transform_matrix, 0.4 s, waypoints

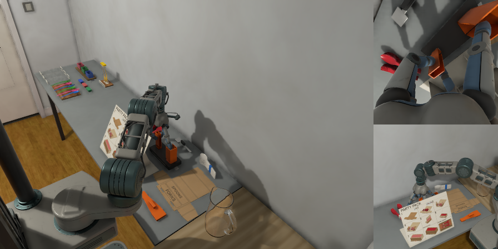R 575 292 105, -3 1 -100, -100 0 3, 12, tips 0 -15 157, 109 0 150, 0 17 157, -98 0 156. Base. Camera -14 -651 1012, 51 62 -60, 79 -62 4
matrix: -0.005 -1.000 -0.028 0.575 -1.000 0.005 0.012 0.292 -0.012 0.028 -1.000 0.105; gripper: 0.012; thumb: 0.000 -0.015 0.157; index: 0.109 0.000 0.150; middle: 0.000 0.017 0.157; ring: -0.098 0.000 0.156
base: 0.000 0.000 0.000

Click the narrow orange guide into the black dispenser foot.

matrix: -0.006 -1.000 -0.028 0.576 -1.000 0.005 0.013 0.292 -0.013 0.028 -1.000 0.098; gripper: 0.000; thumb: 0.000 -0.005 0.152; middle: 0.000 -0.001 0.148; ring: -0.097 0.000 0.156
